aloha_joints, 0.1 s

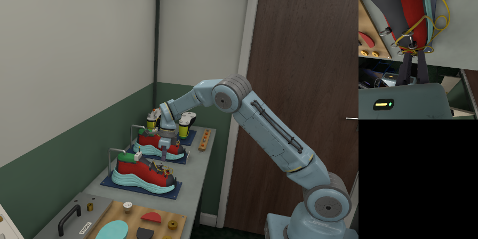R joints 8 46 -27 82 12 77 105, 608 -199 126, 3 21 -98, 15 -97 -20, 14. Torso joints 506. Camera 367 722 630, 19 -92 -33, -97 -22 7
[0.145, 0.798, -0.467, 1.426, 0.215, 1.338, 1.826, 0.19, 0.506]

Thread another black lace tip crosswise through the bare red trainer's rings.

[0.143, 0.780, -0.457, 1.460, 0.300, 1.254, 1.835, 0.19, 0.506]
